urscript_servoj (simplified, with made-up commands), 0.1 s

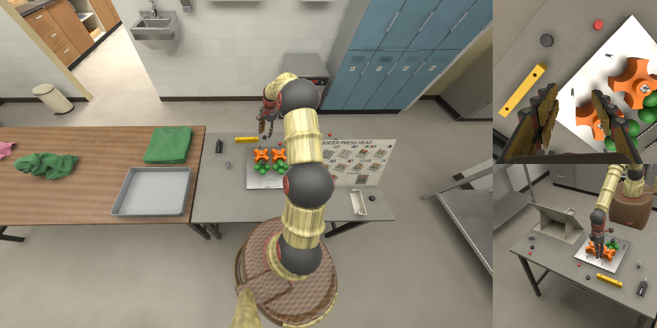R joints 19 34 24 68 0 55 46, 689 -228 971, -1 1 -100, -91 -42 1, 50. Torso joints 260. Base. Camera 45 163 1739, 51 -20 -84, -37 -93 0
servoj([0.3366, 0.5884, 0.4189, 1.1908, 0.0048, 0.9513, 0.7952])
rq_move(158)
set_torso([0.260])
set_base([0.000, 0.000, 0.0000])

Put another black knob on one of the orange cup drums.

servoj([0.3474, 0.7021, 0.3632, 1.0612, 0.0076, 1.0070, 0.4510])
set_base([0.000, 0.000, 0.0001])
